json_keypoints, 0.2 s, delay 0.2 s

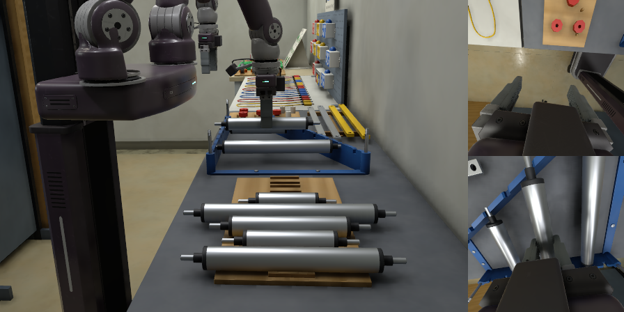R 333 91 79, 0 -1 -100, 12 -99 1, 31. L 68 547 170, 0 0 -100, 0 -100 0, 94. Base. Camera 489 -1042 325, -20 94 -28, 98 20 -3
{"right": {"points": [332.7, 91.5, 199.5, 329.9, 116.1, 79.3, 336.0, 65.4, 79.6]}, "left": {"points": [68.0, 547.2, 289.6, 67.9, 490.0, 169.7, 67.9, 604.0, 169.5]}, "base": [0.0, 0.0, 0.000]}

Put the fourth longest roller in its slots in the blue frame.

{"right": {"points": [332.6, 92.3, 196.8, 331.6, 102.1, 76.8, 334.1, 82.0, 76.8]}, "left": {"points": [68.0, 547.2, 289.5, 67.9, 490.0, 169.6, 67.9, 604.0, 169.5]}, "base": [-0.1, 0.0, 0.000]}
